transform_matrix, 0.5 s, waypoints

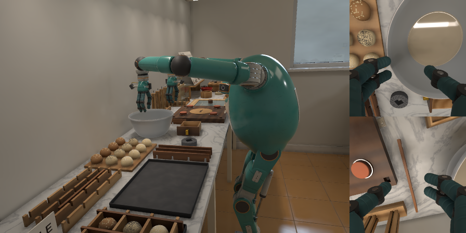R 490 -68 1016, 0 0 -100, 23 97 0, 50, tips 0 -34 145, 12 33 146, -12 33 147. L 563 224 1031, 0 0 -100, -11 -99 0, 49, tips 0 34 145, 12 -33 147, -12 -32 146. Base. Camera 46 1466 1327, 27 -93 -26, -96 -26 -6
right matrix: -0.973 0.233 -0.003 0.490 0.233 0.973 -0.003 -0.068 0.002 -0.004 -1.000 1.016; gripper: 0.050; thumb: 0.000 -0.034 0.145; index: 0.012 0.033 0.146; middle: -0.012 0.033 0.147
left matrix: 0.994 -0.111 -0.005 0.563 -0.111 -0.994 0.004 0.224 -0.005 -0.003 -1.000 1.031; gripper: 0.049; thumb: 0.000 0.034 0.145; index: 0.012 -0.033 0.147; middle: -0.012 -0.032 0.146
base: 0.000 0.000 0.000

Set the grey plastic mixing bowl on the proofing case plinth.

right matrix: -0.976 0.216 -0.001 0.541 0.216 0.976 0.001 0.008 0.001 0.001 -1.000 1.024; index: 0.012 0.033 0.147; middle: -0.012 0.032 0.147
left matrix: 0.979 -0.205 0.001 0.592 -0.205 -0.979 0.006 0.262 -0.001 -0.006 -1.000 1.023; thumb: 0.000 0.033 0.145; middle: -0.012 -0.033 0.146
